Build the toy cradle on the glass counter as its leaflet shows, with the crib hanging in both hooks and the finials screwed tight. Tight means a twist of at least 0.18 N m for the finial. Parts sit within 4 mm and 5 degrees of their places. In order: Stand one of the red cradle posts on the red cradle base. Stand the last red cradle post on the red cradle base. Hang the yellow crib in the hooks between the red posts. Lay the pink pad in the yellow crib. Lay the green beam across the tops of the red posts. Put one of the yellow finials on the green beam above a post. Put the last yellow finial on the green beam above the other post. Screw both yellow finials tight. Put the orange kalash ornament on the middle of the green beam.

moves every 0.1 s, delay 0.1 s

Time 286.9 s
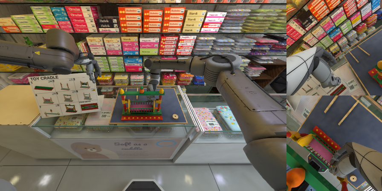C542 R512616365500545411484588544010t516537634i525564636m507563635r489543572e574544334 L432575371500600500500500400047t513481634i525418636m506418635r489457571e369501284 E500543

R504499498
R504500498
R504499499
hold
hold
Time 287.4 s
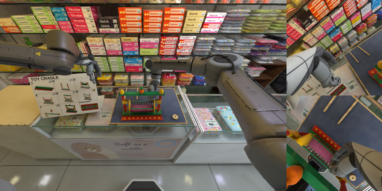C542 R514616365500545411484588544010t516537634i525564636m507563635r489543572e575544334 L432576371500600500500500400047t513481634i525418636m506418635r489457571e369502284 E500543

R499499499m500501500
R495499499
R493498499
R494498500
hold
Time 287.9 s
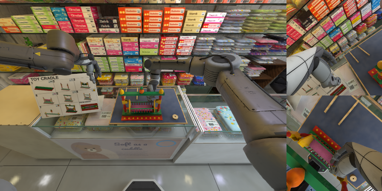C542 R511616365500545411484588544010t516537634i525564636m507564635r489543572e573544335 L432576371500600500500500400047t513481634i525418636m506418635r489457571e369502284 E500543

R500499499
hold
hold
R500497503 Le502504501
R498494509
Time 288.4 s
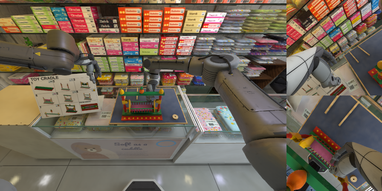C542 R511615366500545411484588544010t516537634i525564636m507564635r489543572e572544335 L432576371500600500500500400047t513481634i525418636m506418635r489457571e369502284 E500543

R497491516500499500500m500499500
R497489520t500498500i500502500m500501500
R497487519501499500500t499495500i500505500m500505500
R500481516502500500500t499492500i500508500m500509500
R505467508503500500500t498490500i500510500m500510500
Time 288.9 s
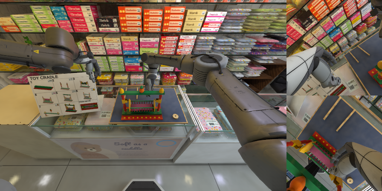C542 R509608376501546411484588545017t516534634i525567636m507567635r489543572e560544336 L432574371500600500500500400047t513481634i525418636m506418635r489457571e369501283 E500543

R510454501505500499500t498489500i500511500m500510500e509471497
R513448497506501499500t498489500i500511500m500510500e516464495
R513447496506501500500t498489500i500511500m500511500e516465493
R512448497506501500500t498489500i500510500m500511500
R512449498506501500500t498490500i500510500m500511500
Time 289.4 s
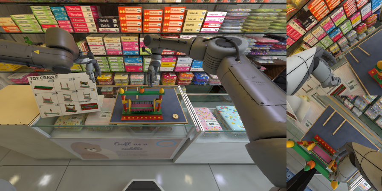C542 R514584377500555416485583554052t513517634i526585636m507585635r489543572e570525332 L432574371500600500500500400047t513481634i525418636m506418635r489457571e369501283 E500543

R515452497507501499500t498490500i500510500m500510500
R518457495508501499500t498490500i500511500m500510500
R521463494510501500500t498489500i500511500m500511500e522474486
R524469494511501500500t498489500i500511500m500511500
R525476494512502499500t498490499m500511500
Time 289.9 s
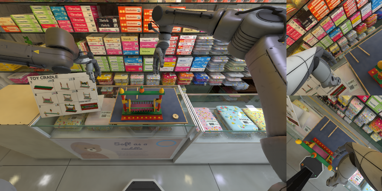C542 R523561376499568427487573567087t510499634i526603636m507602636r489543572e584509324 L432574371500600500500500400047t513481634i525418636m506418635r489457571e369501283 E500543

R526482495513502499500t499492499i500507499m500508500
R529488494515502499500
R531492493516502499500
R532496493516502499500
R532499493516502499500
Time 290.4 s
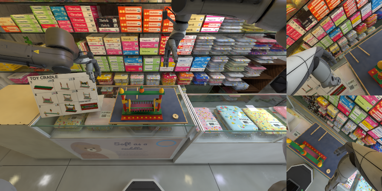C542 R538554374498586448492551585104t509490633i526612635m507612636r489543572e605503311 L432574371500600500500500400047t513481634i525418636m506418635r489457571e369501283 E500543

R530502493515502499500e533499475
R529505493515502499500e530501475
R531510493516502499500
R533517493518503499500
R533528492517503498500
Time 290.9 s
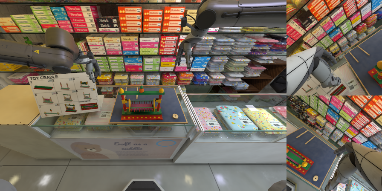C542 R555558373499597477496523597104t509490633i526612635m507612636r489543572e624506295 L432574371500600500500500400047t513481634i525418636m506418635r489457571e369501284 E500543

R530536492515502499500
R523533494512501500500
R515525496508501500500
R507513498504501500500
hold
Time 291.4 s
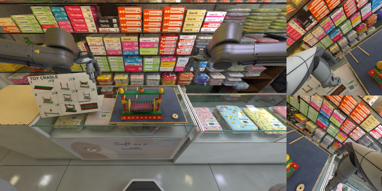C542 R567574371500600500500500600104t509490633i526612635m507612636r489543572e635515286 L431574371500600500500500400047t513481634i525418636m506418635r489457571e369501284 E500543

hold
hold
hold
hold
hold
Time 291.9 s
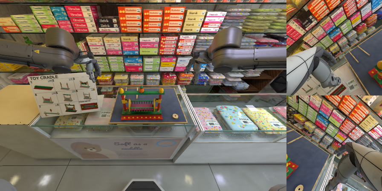C542 R567574371500600500500500600104t509490633i526612635m507612636r489543572e635515286 L432574371500600500500500400047t513481634i525418636m506418635r489457571e369501284 E500543

hold
hold
hold
hold
hold
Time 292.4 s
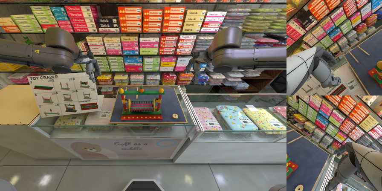C542 R567574371500600500500500600104t509490633i526612635m507612636r489543572e635515286 L432574371500600500500500400047t513481634i525418636m506418635r489457571e369501284 E500543

done
